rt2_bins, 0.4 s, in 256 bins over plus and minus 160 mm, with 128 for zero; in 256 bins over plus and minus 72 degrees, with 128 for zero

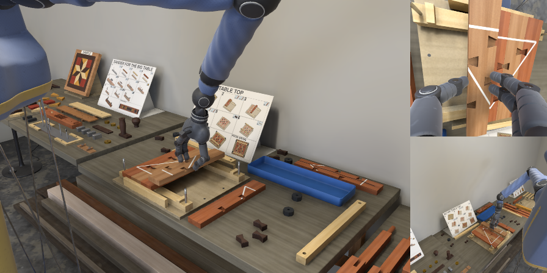R 431 -508 106, 8 25 -97, 42 87 26, 43, tips 0 -32 176, 15 33 179, -15 34 179. Base. Camera -776 -992 724, 88 31 -37, 32 -95 -2

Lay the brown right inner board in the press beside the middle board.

0 125 121 123 128 128 128 208 128 129 128 128 127 128 128 127 127 128 128 128
